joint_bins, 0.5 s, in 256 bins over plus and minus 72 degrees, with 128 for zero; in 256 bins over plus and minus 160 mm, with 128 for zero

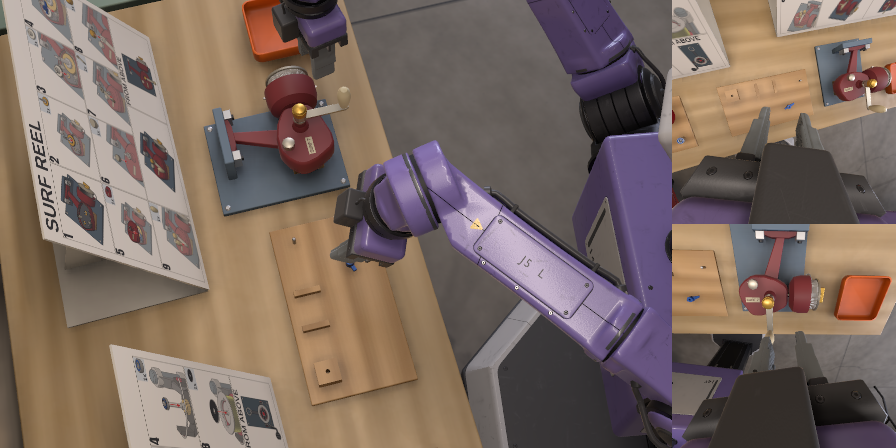R joints 147 40 60 74 67 148 128, 484 -286 186, -1 -1 -100, 36 -93 0, 30. L joints 169 4 45 78 10 -87 56, 466 -18 219, 35 -21 -91, -23 -96 13, 36. Torso joints 464. Base. Camera 491 477 1321, -1 -42 -91, -100 8 -3

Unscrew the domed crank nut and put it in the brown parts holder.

118 122 133 123 132 119 124 81 129 140 147 172 47 205 144 97 128 128 128 128
